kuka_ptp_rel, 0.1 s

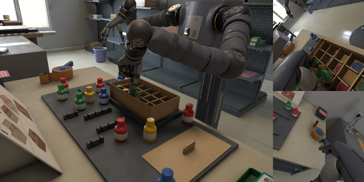R joints 56 58 -38 130 57 -98 54, 473 -246 191, 0 0 -100, 100 0 0, 96, tips 15 -12 123, 21 106 124, 4 106 125, -13 107 122, -28 104 102. L joints 61 40 -39 73 95 -101 -71, 563 255 119, 0 0 -100, 15 99 0, 9, tips 15 -30 124, 15 -63 125, 7 -45 63, -10 -43 56, -22 -41 51. Torso joints 631. Base. Camera 824 847 386, -38 -83 -41, -91 41 3

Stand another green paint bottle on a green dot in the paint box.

L: PTP_REL {A1 -0.89, A2 -0.09, A3 -0.09, A4 -0.27, A5 -0.41, A6 0.72, A7 -0.80}
L: GRIP(0.0)
